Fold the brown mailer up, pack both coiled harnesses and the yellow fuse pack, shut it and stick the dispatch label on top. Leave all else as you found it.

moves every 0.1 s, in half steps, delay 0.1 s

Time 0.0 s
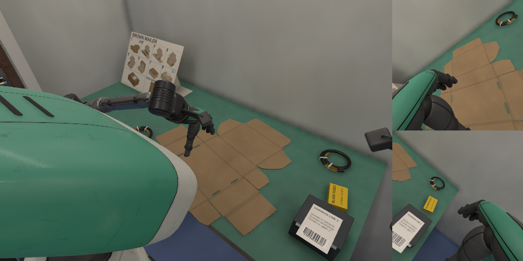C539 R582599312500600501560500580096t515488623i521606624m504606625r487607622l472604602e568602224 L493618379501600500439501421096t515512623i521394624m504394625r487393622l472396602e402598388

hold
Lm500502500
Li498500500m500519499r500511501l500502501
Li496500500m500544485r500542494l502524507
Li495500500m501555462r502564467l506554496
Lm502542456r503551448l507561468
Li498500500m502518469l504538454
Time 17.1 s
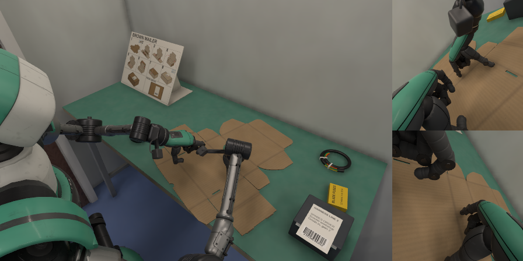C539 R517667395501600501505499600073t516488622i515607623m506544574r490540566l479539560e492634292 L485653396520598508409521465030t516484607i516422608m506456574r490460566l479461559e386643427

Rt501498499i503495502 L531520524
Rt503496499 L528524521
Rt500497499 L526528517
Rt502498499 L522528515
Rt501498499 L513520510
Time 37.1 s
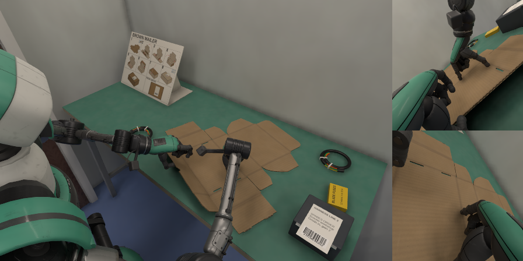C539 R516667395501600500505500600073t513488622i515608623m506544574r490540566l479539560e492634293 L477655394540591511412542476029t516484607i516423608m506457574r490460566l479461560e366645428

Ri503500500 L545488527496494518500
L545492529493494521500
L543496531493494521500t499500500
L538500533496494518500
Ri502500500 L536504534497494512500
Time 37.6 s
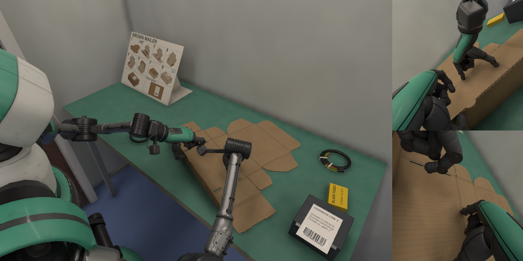C539 R517667395501600500505500600073t514488622i516608623m506544574r490540566l479539560e492634293 L486652400524597508408525470028t517482606i516423608m506457574r490460566l479461560e381643428

L534508534497494506500t498500500
L532514534500494502500
L532520532502494500500t497501500
Ri501500500 L531526530500496500500e510498501
L527532525500498500500e506498501
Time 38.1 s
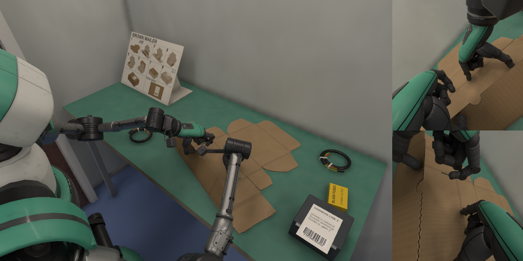C539 R517667395501600500505500600073t514488622i516608623m506544574r490540566l479539560e492634293 L494654407519598507408521466029t516483607i516423608m506457574r490460566l479461560e388642427

L526536521
L520526514
hold
L496508502
L477494489500504500500
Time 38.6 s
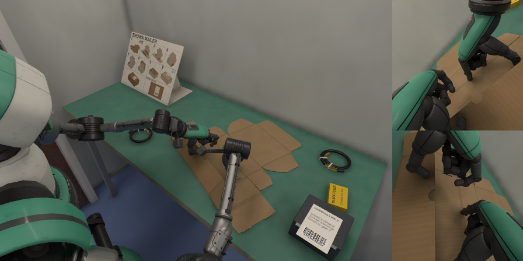C539 R516667395501600500505500600072t513489622i515608623m506544574r490540566l479539560e492634293 L497658410519598507408521465030t515484607i516423608m506457574r490460566l479461560e389642427

L462484481500506500500
L456476477500508500500
L453480474500510500500t501501500
L453486474500512500500
L460484481500520498500
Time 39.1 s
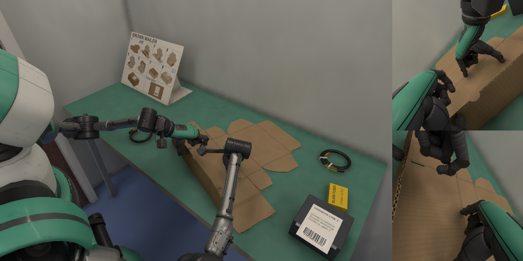C539 R517667395501600500505500600073t514488622i516608623m506544574r490540566l479539560e492634293 L487653404520598506406521472030t515484607i516423608m506457574r490460566l479461560e383642429

L473474491501530494500
R496512498 L480468498499536490500
R498492498500502502500 L482468502497538488500
R510490503502510502500 L481470506497536488500
R525496509502520500500t500500501i500501499 L477472507496536485500e443462525
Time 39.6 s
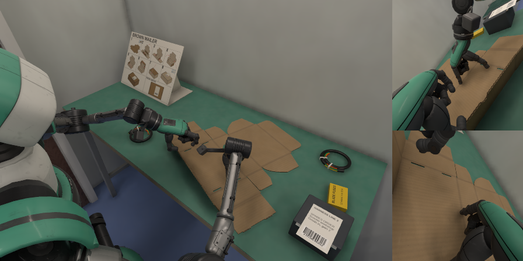C539 R517666395500600499506501600069t518491622i516606624m506544574r490540566l479539560e492634293 L480646402528596500404528499030t516484607i516423608m506457574r490460566l479461560e371638435

R525514509500518498500t497497501i499501500 L475478511494534485500
R512526503500510498500t497497500 L474482517492534483500t500501501i499499501
R502526498t497498500 L473484521490534483500t500506508i499493509
R502526496i498501500 L473488523488532482500t500510514i499488517
Rt498499500 L475490525486532482500t497515515i500484515
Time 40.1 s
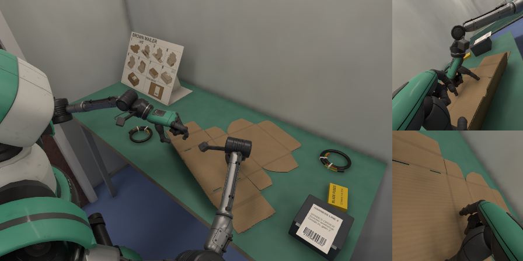C539 R520666397501600501516499599071t516488623i516605624m506544574r490540566l479539560e491634294 L473640405540590484413543526036t516488612i515418614m506457574r490460566l479461560e355628440

Ri499501499 L477492527486532482500t497517509i500487508
R504526496498500502500t498500499i499502499 L479490528488532482500t500517503i500486500
Ri499503499 L479490528488532484500t503511500
Rt497500500 L477490525488532484500t502506499
Ri499504498 L477492523488532482500
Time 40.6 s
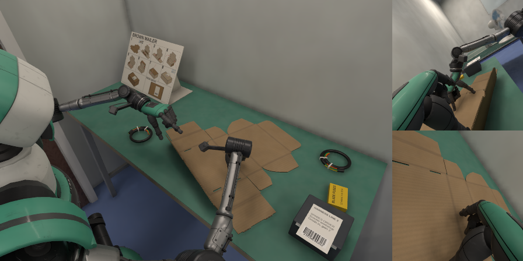C539 R520666397500600501516499599072t516487622i515604624m506544574r490540566l479539560e491634294 L466636411546580463432559543070t515511624i515395624m506457574r490460566l479461560e347627438

Rt497501500 L477492525488532482500
L477492525488534484500
R505526495t497501500 L477492523488534484500
Rt496502500i499505498 L479492524488534482500
Rt496503500 L486496516491524489500
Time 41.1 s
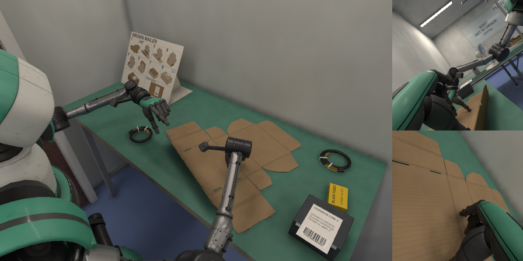C539 R520666397500600501516499599072t516487622i515604624m506544574r490540566l479539560e491634294 L459633416545568442457574552071t515512623i515395624m506457574r490460566l479461560e351635435

Rt497504500 L495500507496512496500
Ri499505498
Rt495505501
Rt496505501
Rt495506501
